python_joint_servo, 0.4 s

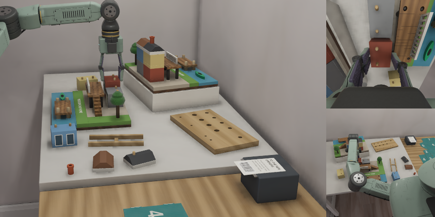R joints -79 108 88 83 72 94 -95, 688 330 107, 0 0 -100, -100 0 0, 54. Torso joints 581. Base. Camera 485 -1422 645, 21 91 -36, 98 -22 2
arm.servo_j([-1.373, 1.893, 1.533, 1.444, 1.257, 1.645, -1.656])
arm.gripper.move(0.054)
torso.move(0.581)
base.move(0.000, 0.000, 0.000)

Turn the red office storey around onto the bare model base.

arm.servo_j([-1.374, 1.887, 1.537, 1.462, 1.261, 1.636, -1.662])
arm.gripper.move(0.045)
